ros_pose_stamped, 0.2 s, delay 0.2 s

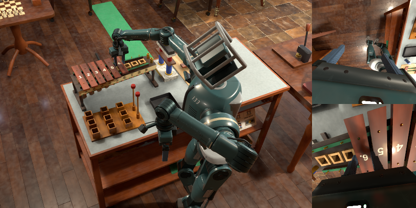R 465 -600 216, 0 1 -100, 93 37 0, 39. L 292 297 508, 0 0 -100, 0 -100 0, 110. Base. Camera 418 1110 1577, -8 -70 -71, -100 9 2
right_pose: {position: {x: 0.4648, y: -0.6002, z: 0.2159}, orientation: {x: -0.560, y: -0.828, z: -0.002, w: 0.002}}
right_gripper: {position: 0.0392}
left_pose: {position: {x: 0.2920, y: 0.2966, z: 0.5085}, orientation: {x: -1.000, y: 0.001, z: 0.000, w: 0.000}}
left_gripper: {position: 0.1100}
base: {forward: 0.0000, left: 0.0000, turn_left: 0.000}

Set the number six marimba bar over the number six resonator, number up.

right_pose: {position: {x: 0.4648, y: -0.6004, z: 0.2019}, orientation: {x: -0.560, y: -0.828, z: -0.002, w: 0.002}}
right_gripper: {position: 0.0000}
left_pose: {position: {x: 0.2919, y: 0.2965, z: 0.5085}, orientation: {x: -1.000, y: 0.001, z: 0.000, w: 0.000}}
